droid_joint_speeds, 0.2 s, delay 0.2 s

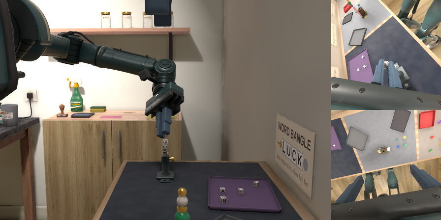R joints 130 38 -101 103 -56 97 -116, 391 -144 1059, 0 0 -100, 0 -100 0, 110. L joints 47 87 -61 99 134 -72 -142, 374 346 828, 1 -73 -68, -64 52 -56, 10. Torso joints 281. Base. Camera 410 -530 1008, -3 99 -14, 100 3 0

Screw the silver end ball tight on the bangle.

[0.00, 0.00, 0.00, -0.01, 0.00, 0.00, 0.00, 0.00, 0.02, -0.04, 0.01, -0.03, -0.01, -0.03, 1.45, 0.77, 0.000, 0.000, 0.000, 0.00]
